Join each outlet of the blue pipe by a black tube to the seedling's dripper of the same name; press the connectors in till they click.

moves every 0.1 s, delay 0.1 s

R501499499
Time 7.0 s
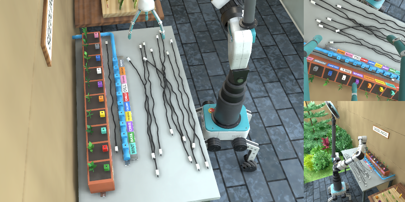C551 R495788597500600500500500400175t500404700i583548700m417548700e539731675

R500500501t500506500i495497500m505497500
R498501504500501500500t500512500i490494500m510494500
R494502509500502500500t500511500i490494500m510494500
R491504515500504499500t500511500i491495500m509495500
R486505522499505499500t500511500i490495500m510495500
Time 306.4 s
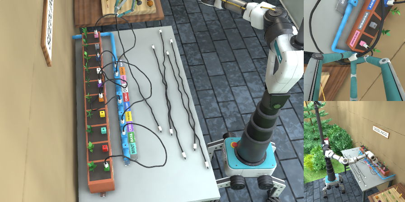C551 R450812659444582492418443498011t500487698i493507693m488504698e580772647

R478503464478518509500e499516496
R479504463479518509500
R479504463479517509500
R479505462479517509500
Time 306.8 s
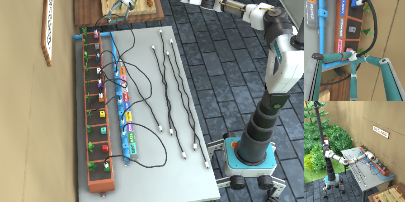C551 R440813647433573485427439531011t500487698i493507693m488504698e580777646

R479506463478517509500
R480508467479516509500
R481512472481515508500
R483518480483514507500
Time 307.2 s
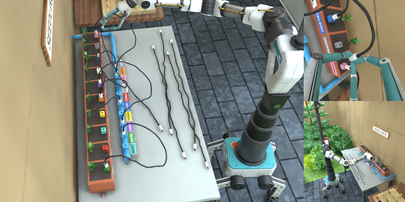C551 R433814636424562483440443557011t500487698i493507693m488504698e579786643

R485523486485512506500
R487524492488510506500
R490523495490508505500
R493518496493506503500
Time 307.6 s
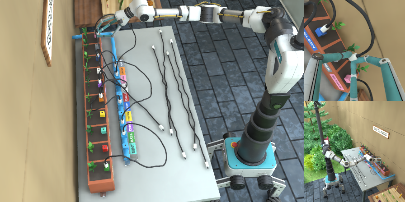C551 R425822629416552484457454578011t500487698i493507693m488504698e578794637

R496512498495505502500
R498506498
hold
hold
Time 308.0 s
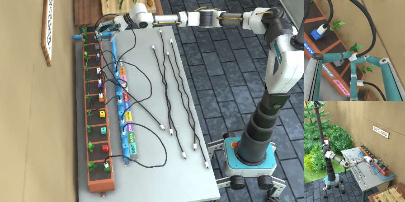C551 R423827629414548486463459583011t500487698i493507693m488504698e578798634

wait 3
R502498498
R503498498
hold
hold
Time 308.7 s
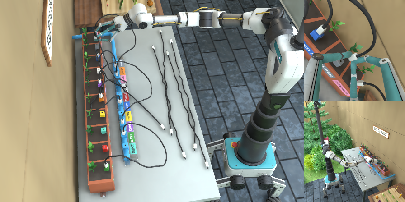C551 R422827629413548486464459583011t500487698i493507693m488504698e578799634

hold
R502506499499500501500
R502513499
R502516499499500500500m541478477
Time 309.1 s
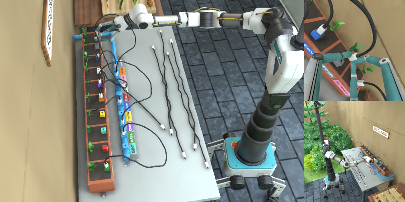C551 R423828629413548486464459584011t500487698i493507693m488504698e578799634

R501513499
R501509499
R502507498
R502505498
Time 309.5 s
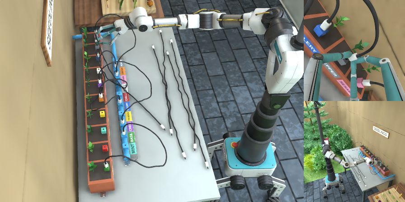C551 R423833629413548485464460584011t500487698i493507693m488504698e578801633

R502505498
R502506498
R502507498
hold
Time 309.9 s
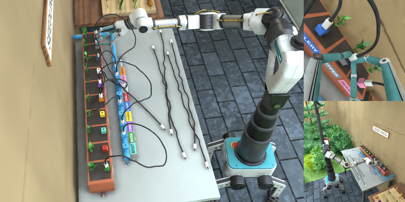C551 R423835629413547485464459584010t500488698i493507693m489505698e578801632

hold
hold
R501508500499500499500t500545476i465469470m553469462e498497499
R501510500498500499500t500548474i462467466m556467458e498497499
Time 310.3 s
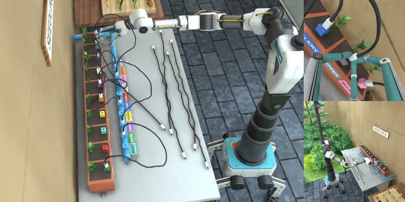C551 R423835628413547485464459584010t500488697i494508693m489505698e578802632

R502512500t500548473i462467465m557467457
R502514499
R502516499
R502518499
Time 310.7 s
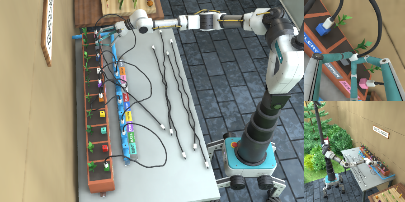C551 R423836628413546484464461585010t500489697i493508693m489505697e578801632

hold
Rm558468457
hold
hold
R501516500
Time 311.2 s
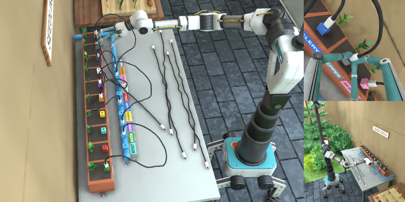C551 R423837628412546484464461585010t500489696i493509693m489506697e578802631

R501517500501500498500
R501518500
R501519500
hold
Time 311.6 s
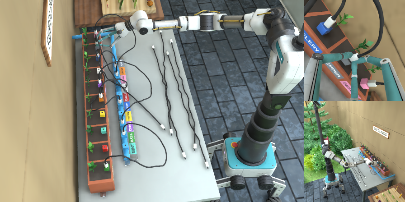C551 R423837628412546485464460584010t500489696i493509693m490506697e577802631

hold
R501507500t500543478i466467471m552469464
R500498499t500540481i469469475m549471468
R500495499t500537482i472471477m546473470
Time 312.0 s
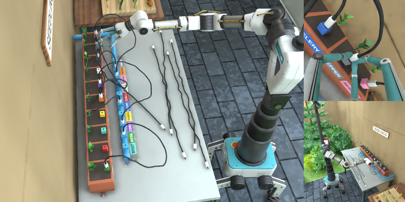C551 R423837628413546485464460584010t500489696i493509693m490506697e577802631

R501493499t500536483i474472479m545474472
Rt500535484i475473481m544476474
Ri476474481m544477474
Rt500535484i477475482m543478475
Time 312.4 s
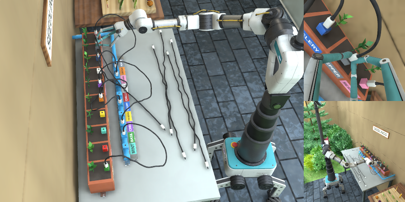C551 R422837629414548485463461584011t500488697i493508693m489505698e578801632

Rt500534485i478475483m543479476
hold
Rt500526490i482484488m533484484
Rt500509497i494494497m512495496
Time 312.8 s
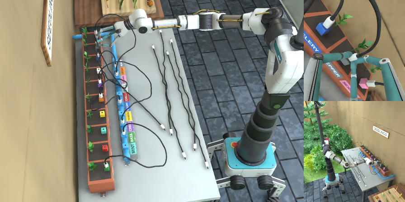C551 R422836629414548485463461584011t500488698i493507693m488504698e578801632

Rt500500499i501500500m500501500
Rt500500499i501501500m500501500
Rt500499499i502501500m500501499
Rt500499500i503500500m500501499
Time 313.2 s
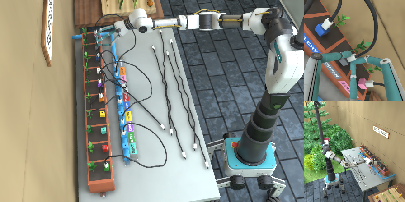C551 R422835628413547485464460584016t500485698i493509693m485505699e578801632

Rt500495501i509502502m497503500
Rt500490501i518505504m496505500
Rt500492501i522506505m496504501
Rt500498501i521505505m498503501
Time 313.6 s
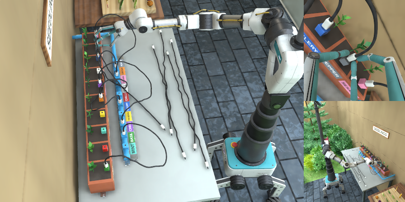C551 R422835629413547485464461584023t500479698i502513695m482509699e578801632

R502499498499501499500i514499503
R502499499493504498500i504496501m499501500
R502498500487508498500i498496500
R502498500482510497500
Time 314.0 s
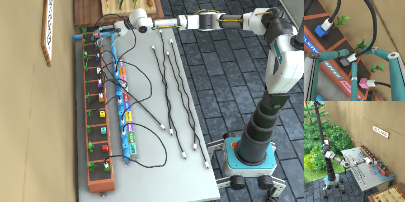C551 R422836628414548485465465587036t500477699i523513700m480512699e578801632

R503497500481510497500
R506495500487507498500
R509494500493504499500
R514489501
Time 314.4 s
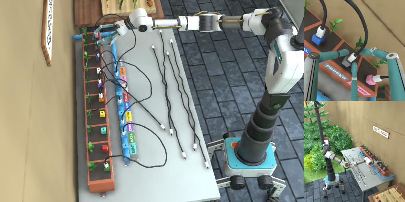C551 R423835629414548485474483595034t500477699i520512700m480512699e578803631

R519484502t500502500i497498500m502499500
R525479503501500499500t500503499i495497498m505497499e520498523
R529474503501500498500t500514496i481489493m518489494
R532470503501500495500t500501500i497499500m502499500
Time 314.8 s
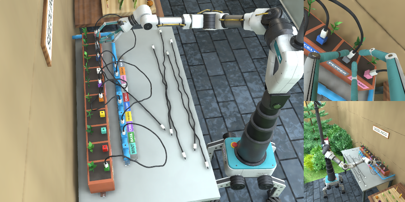C551 R428830630413548485475485596029t500479699i517510699m482511699e583804636

R534465503501499494500t500511497i487493496m513493496
R536461504501499492500t500494502i510506503m492505503
R537457505501499491500t500494502
R537452505501500491500
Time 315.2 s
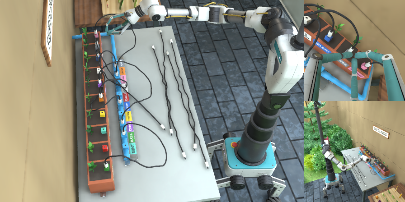C551 R442818632418555486474485595015t500484698i511507697m489506698e591800646

R537448504502500491500i503502501e509470521
R536446503502500491500i501500501e506468518
R534448503502499491500
R527458502501499493500
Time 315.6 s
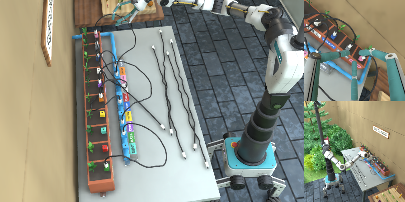C551 R455801634424563487473486595027t500480699i517510699m483510699e594790654

R519470502500500495500
R511483501500500497500
hold
hold
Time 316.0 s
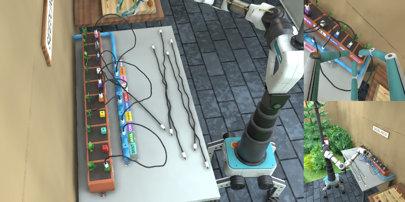C551 R461791635428568488472487595027t500480699i517510700m483510699e595784656

hold
R501499498
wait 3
R500499498
hold
hold
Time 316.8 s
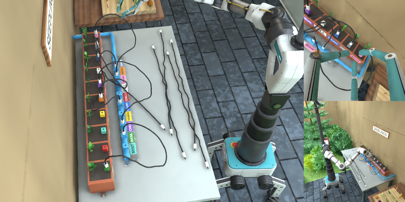C551 R461791635428568487471487595027t500480699i517510700m483510699e595784656

R501499499
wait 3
R500500500501500501500
R497501501503499503500
R494502503506499505500
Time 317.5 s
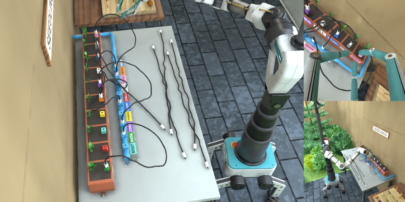C551 R461791635427568488471487595027t500480699i517510700m483510699e594784656

R490503506508498507500
R488505507511497508500e505503502
R485507507514496510500e506503503
R484507507517495512500e507505503
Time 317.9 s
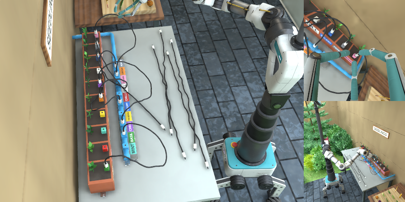C551 R456793638422563492470474592027t500480699i517510700m483510699e595785656

R483508504520493514500e508509502
R483508501523490516500e509510502
R485510496526488517500e511511503
R488512488529485518500e512511503
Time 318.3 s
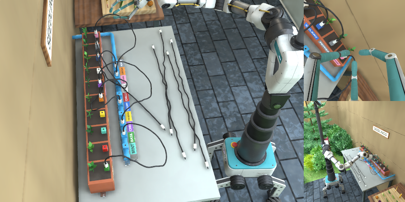C551 R449795640413549498469448579027t500480699i517510700m483510699e598787657

R492516479532481518500e513512503
R497518467534477518500e513511503
R501516456536473519500e512512502
R506509445538470522500e509512500
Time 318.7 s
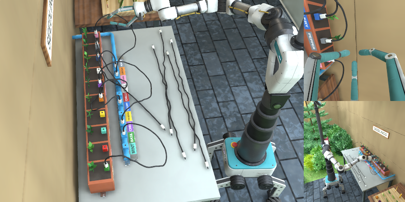C551 R446800632405531492469416544027t500480699i517510700m483510699e602791658

R511503436539467525500
R519502428541465527500
R529508422541463528500
R540516414540461529500
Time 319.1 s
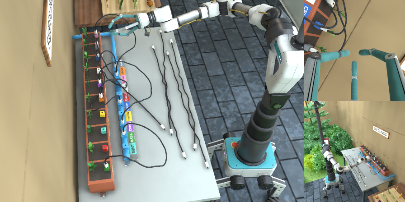C551 R450800608407513465491401489027t500480699i517510700m483510699e605795658

R552513391536456531500e494514490
R565498354528450532500e476514480
R581483325522444530500e458510469
R598478318520441527500e446503461
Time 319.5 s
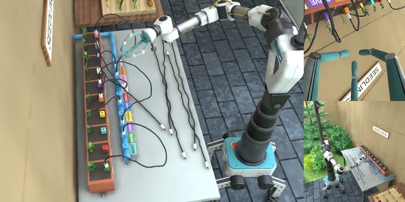C551 R471803564435504424542419459027t500480699i517510700m483510699e603799655

R612486334522442524500e442496456
R621502360525443523500e443489454
R620518389528446522500e445483453
R612532419531450523500e449478453
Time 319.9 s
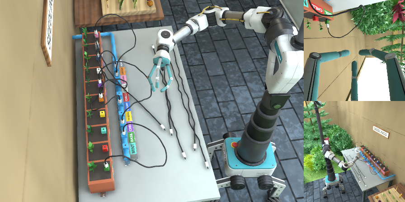C551 R514801506495518402583447486027t500480699i517510700m483510699e584800640

R599542446534455523500e453474454
R581548469536460524500e458470455
R562549487536465524500e463468457
R543547502535470524500e468467458
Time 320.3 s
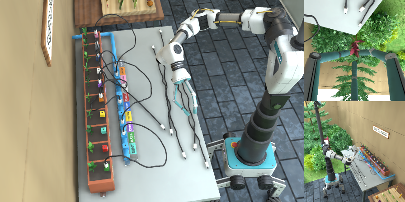C551 R547816490530553421594469515027t500480699i517510700m483510699e568792624

R526542512534475524500e473468461
R511535518532480524500e478469464
R500527520529483523500e482470467
R493519520526487521500e485472469
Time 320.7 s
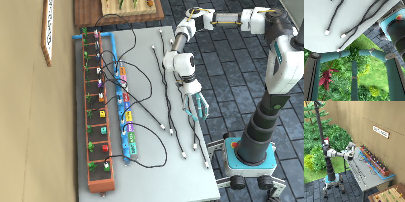C551 R558836497526590465591488539027t500480699i517510700m483510699e558781610

R489513518522489519500e488475473
R488508515518492516500e491480478
R489504512514494513500e494485484
R492501509511496510500e496489488
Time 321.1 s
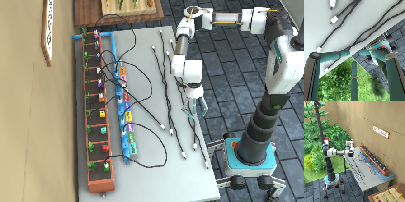C551 R553842505508599492587497548027t500480699i517510700m483510699e553772600

R495500506507498507500
hold
hold
hold
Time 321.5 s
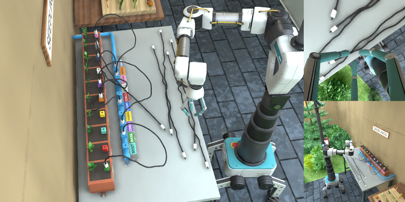C551 R550842508500600500586500551027t500480699i517510700m483510699e552768597

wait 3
R501500499
hold
hold
R497506499
R492513498
R483522497
